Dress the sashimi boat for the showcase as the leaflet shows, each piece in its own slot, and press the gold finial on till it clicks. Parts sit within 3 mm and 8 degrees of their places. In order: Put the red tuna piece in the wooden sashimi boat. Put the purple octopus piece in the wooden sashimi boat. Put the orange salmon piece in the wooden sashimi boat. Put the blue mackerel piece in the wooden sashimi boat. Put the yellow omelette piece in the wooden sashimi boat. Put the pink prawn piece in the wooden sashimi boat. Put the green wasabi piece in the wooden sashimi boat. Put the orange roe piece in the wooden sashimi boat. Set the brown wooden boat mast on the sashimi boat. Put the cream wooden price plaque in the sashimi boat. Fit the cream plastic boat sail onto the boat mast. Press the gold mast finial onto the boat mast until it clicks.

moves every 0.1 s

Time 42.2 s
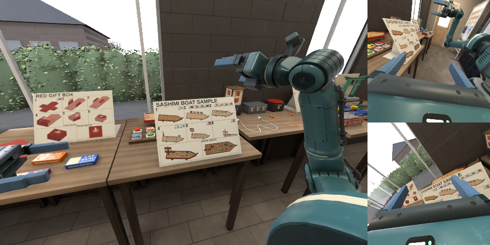C525 R538510366455508589583542538110e596573315 L428554313591507540540497409110e394593232 E470525

hold
R500497500 L500497500
R500490500e500490500 L500490500e500491500
R500483500e500483500 L500483500e500482500
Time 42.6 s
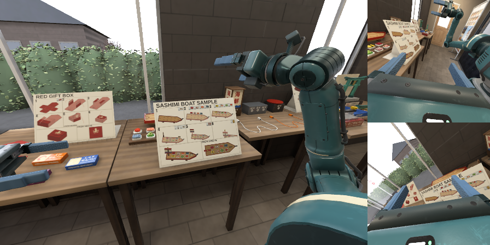C525 R538510366455508589583542538110e597573315 L428554313591507540540497409110e394594232 E470525

R500480500e499480500 L500480500e500479499
R500483500e499483500 L500483500e500481499
R500489500e499489500 L500489500e501488499
hold
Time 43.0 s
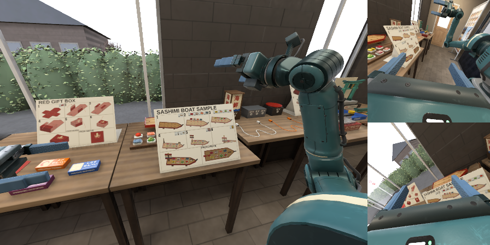C525 R538511366455508589583542538110e596574315 L428555313591507540540497409110e394594232 E470525

hold
hold
hold
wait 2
R500499501
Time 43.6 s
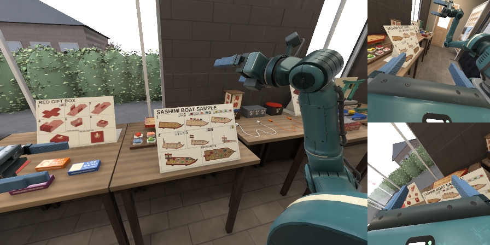C525 R538510366455508589583542538110e596573315 L428554313591507540540497409110e394593232 E470525

R500497503502501501500e503498498
R500496506503501501500e506498496
R500495507504501502500e508497494
R500493509505501502500e510496493
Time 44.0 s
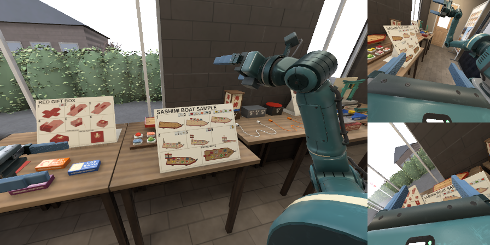C525 R538508369456503590582542539110e599572314 L428554313591507540540497409110e394593232 E470525

R499491510507501502500e511494492
R498491511508501502500e511493491
R496491511509500501500e514491489
R493491511510499500500e513488490
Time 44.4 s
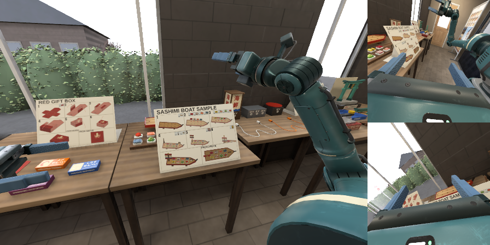C525 R537504374457491590582538543110e604569310 L428554313591507540540497409110e394593232 E470525

R489491510511497499500e515486489
R485492508512495498500e514483489
R481495506513493497500e512481490
R476499503513490495500e512480490
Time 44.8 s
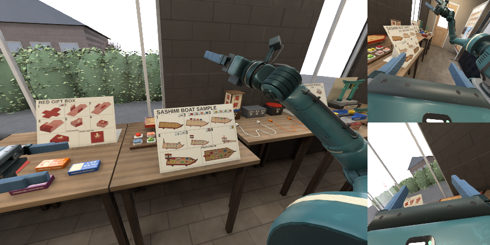C525 R530502377450476583579527555110e610561305 L428555313591507540540497409110e394593232 E470525

R470504499512488493500e509477493
R465510494511485491500e508475494
R461518490510482489500e505474496
R458527486507479488500
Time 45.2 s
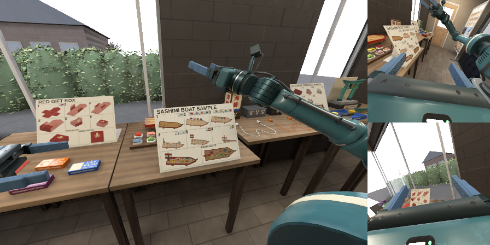C525 R514506375429473565566506575110e613550302 L428554313591507540540496409110e394593232 E470525

R458535481505476487500
R459545475503474485500
R463552470500473483500e494472505
R469556465497472482500e491472507
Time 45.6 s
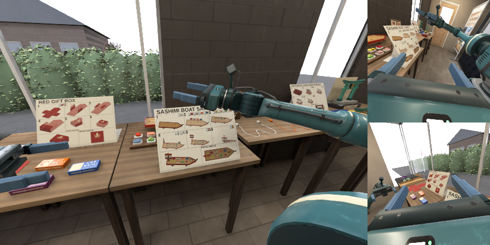C525 R497526363405491531532492594110e612539304 L428554313591507540540497409110e394594232 E470525

R476562461494471481500e488472509
R485563459492472481500e485475511
R493562456490472480500e484478512
R502558456489473480500e483483513
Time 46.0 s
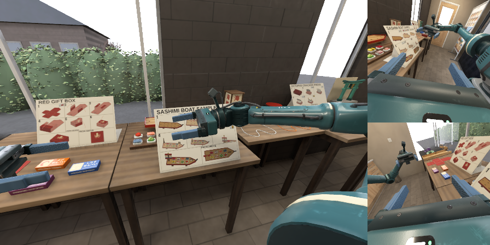C525 R491553346402519489490502599110e606529308 L428554313591507540540497409110e394593232 E470525

R509554457488474481500e483485513
R515547460488477482500e482487513
R519542463488478482500e483488512
R521535466488480483500e483491512
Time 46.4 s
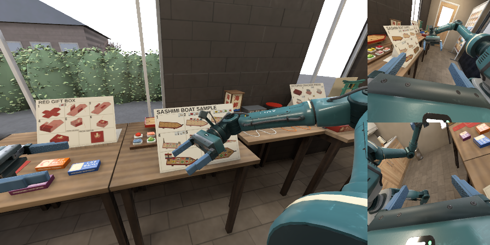C525 R498573329420538453460525588110e599523313 L428554313591507540540497409110e394593232 E470525

R521527471489483485500e486493510
R521521476491486487500e487495509
R519517481492488489500e488496508
R515512486493491491500e491498506
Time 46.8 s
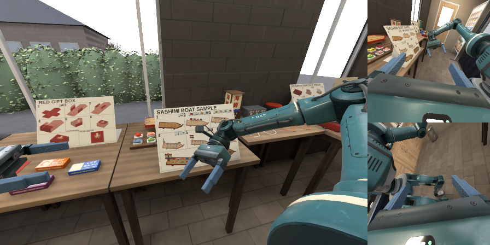C525 R506582319439543433450545574110e593521317 L428555313591507540540497409110e394593232 E470525

R511508490495493493500
R507504494498496496500
R503502497
hold
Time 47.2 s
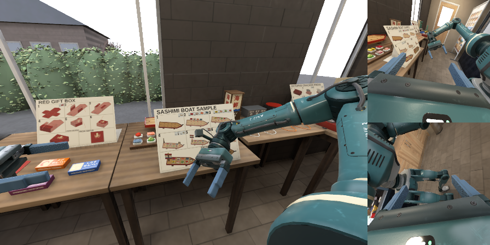C525 R509584317445544429449550570110e592521318 L428554313591507540540497409110e394593232 E470525

hold
L496499503499497500460
L493498505498494501460
L488495508497490502461
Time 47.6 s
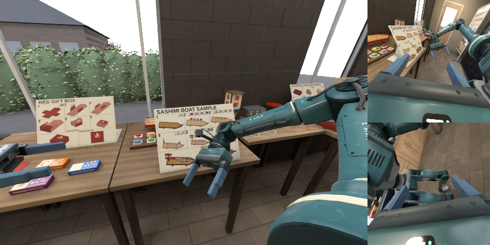C525 R509584317445544429449549570110e592521318 L425554314589509545546495411091e393593231 E470525

L484493511496486502500
L480492511495484502500
L478492510495484502500
L476492508495484502500
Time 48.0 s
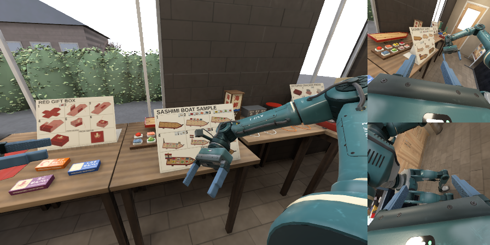C525 R509584317445544429449549570110e592521318 L417550319576515564565491425066e389589228 E470525

L475493507494483502500
L474493504494483502500
L473493502495483503500
L472493500495483503500
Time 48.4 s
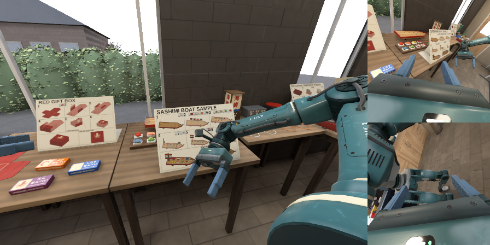C525 R509584317445544429449549570110e592521318 L405547321556524579582488445066e384584223 E470525

L471493498494483502500
L470493496494483502500
L470493493495483502500
L470493490495483503500
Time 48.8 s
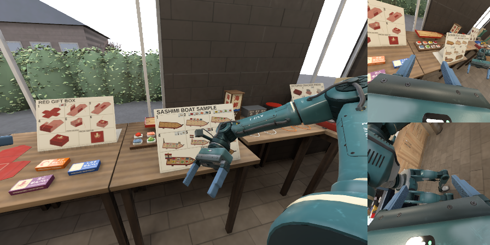C525 R509584317445544429449549570110e592521318 L392544318534532588594487468066e379578216 E470525

L470493488494483503500
L469493486494483502500e493487486
L470493483495483502500e494488486
L470493480494483503500
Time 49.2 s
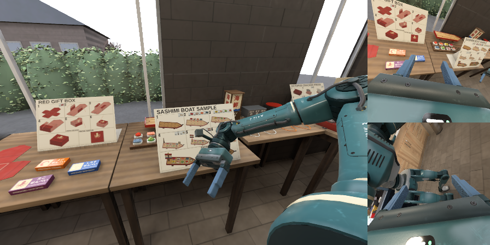C525 R509583317445544429449549570110e592521318 L379541311510541591599489494066e376572210 E470525

L470493478494483503500
L471493475494483502500
L472493473494483502500
L473493471495483503500
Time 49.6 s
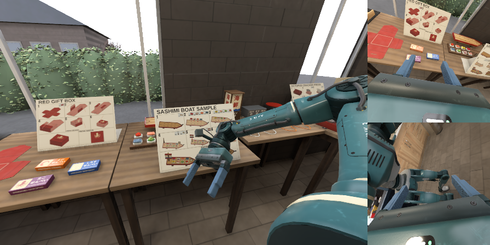C525 R509583317445544429449549570110e592521318 L367538300486549586598494520066e374565202 E470525

L475493469495484503500
L478494470495485502500
L481495473495487502500
L486496480496490502500
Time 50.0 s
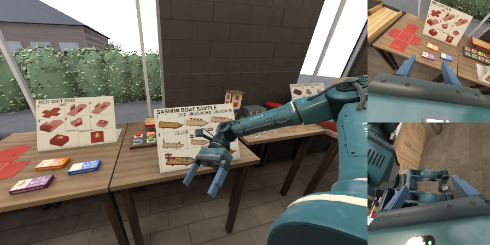C525 R509583317445544429449549570110e592521318 L358535288466553578592499540066e373560194 E470525

L492498488498494501500
L497499494499497500500
L499500498
L500500500
hold
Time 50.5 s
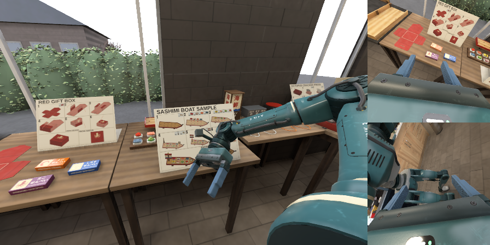C525 R509583317445544429449549570110e592521318 L356535286463554575590500544066e373559192 E470525

hold
B503498498
B508494493
B514489488
B519484483
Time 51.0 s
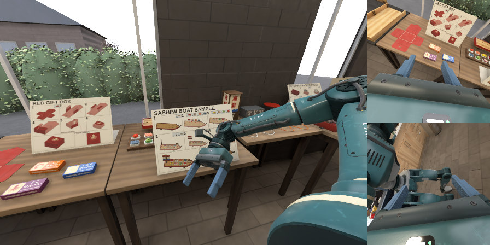C525 R509583317445544429449549570110e592521318 L356535286463554576590500544066e373559192 E470525

B524480479
B529476475
B533473471
B537470467
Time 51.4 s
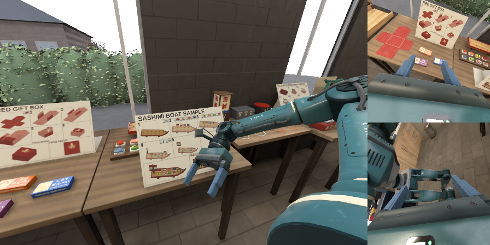C525 R509583317445544429449549571110e592521318 L356535286463554576590500544066e373559192 E470525

B540467464
B543464462
B545462461
B546461459
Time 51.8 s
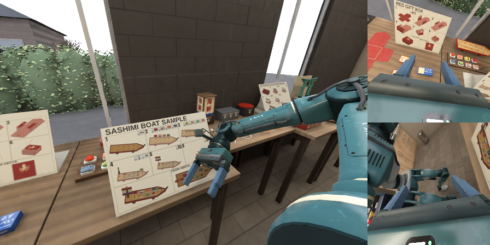C525 R509583317445544429449549570110e592521318 L356535286463554575590500544066e373559192 E470525

B547460457
B547460458
B547461459
B546461459
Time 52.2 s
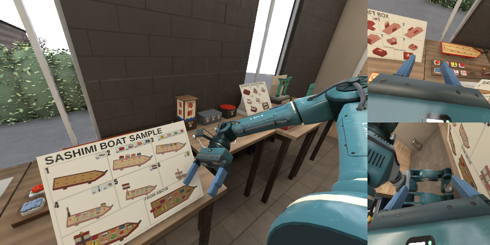C525 R509583317445544429449549570110e592521318 L356535286463554575590500544066e373559192 E470525

B544463460
B541465463
B538468466
B536471469
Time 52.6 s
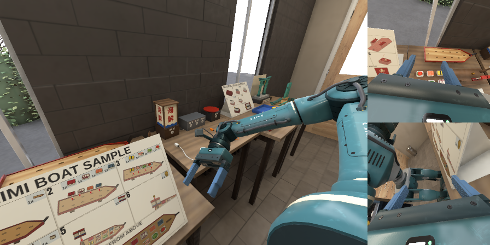C525 R509583317445544429449549570110e592521318 L356535286463554575590500544066e373559192 E470525

B532475473
B526479477
B522482480
B517486485
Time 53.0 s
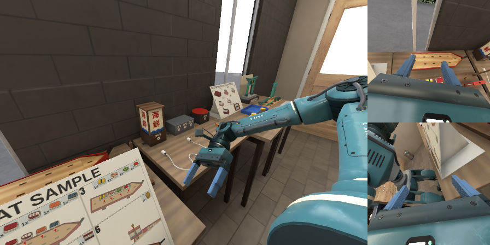C525 R509583317445544429449549570110e592521318 L356535286463554575590500544066e373559192 E470525

B511491490
B505496495
hold
hold
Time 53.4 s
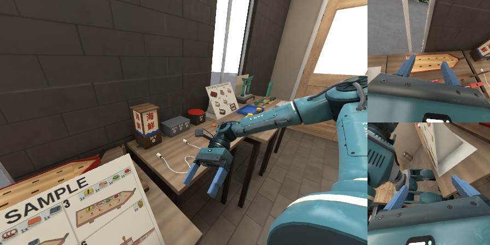C525 R509583317445544429449549570110e592521318 L356535286463554575590500544066e373559192 E470525

hold
hold
hold
E509503
E533510
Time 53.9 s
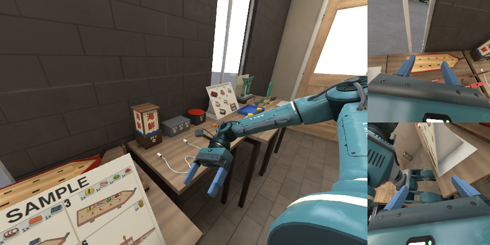C525 R509583317444544430450549571110e592521318 L357535286464554576590500543066e373559193 E471525

E567519
E599529
E622535
E630538
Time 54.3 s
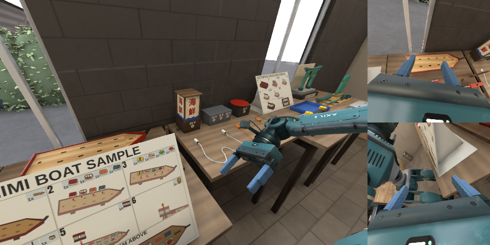C531 R540581308423544454478549584110e618518280 L387532334493554584600500509066e369556241 E491531

E622536
E599529
E564519
hold
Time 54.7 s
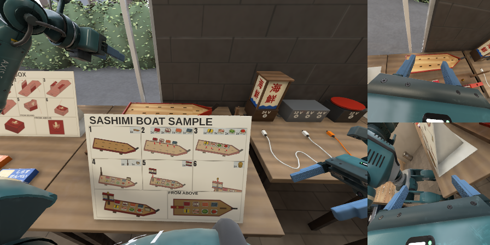C539 R572578284410544493517549585110e630515224 L446529374530554578593500464066e389553299 E517539

hold
hold
hold
hold
hold
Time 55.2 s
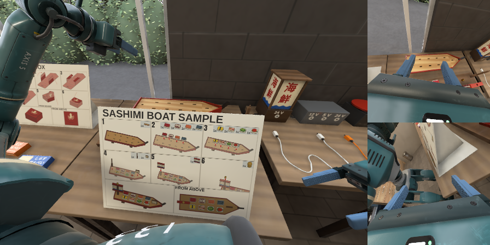C540 R575578281410544496521549584110e630515218 L452529377534554577592500460066e392553304 E520540

R496501506500499500460
R492502512500497500460
R487503519500495500460
R484504525500495500460
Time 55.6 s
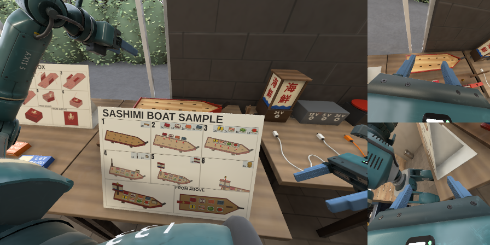C540 R570579287410544492516550585085e628514226 L452529377534554577592500460066e392553304 E520540

R480505529500494500466
R479505529500493500500
R476503524500495500500
R476502518500497500500
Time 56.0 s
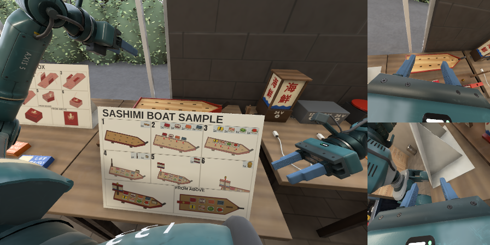C540 R561580298411544484509550586056e623514244 L452529377534554577592500460066e392553304 E520540

R481501510
R488501504
R494500501
R498500500
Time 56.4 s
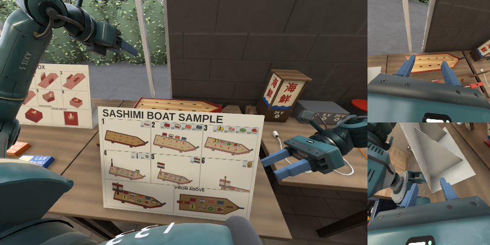C540 R556581300412544483508550586056e620514249 L452529377534554577592500460066e392553304 E520540

hold
hold
R493500498501501500490
R485500497
R478500499
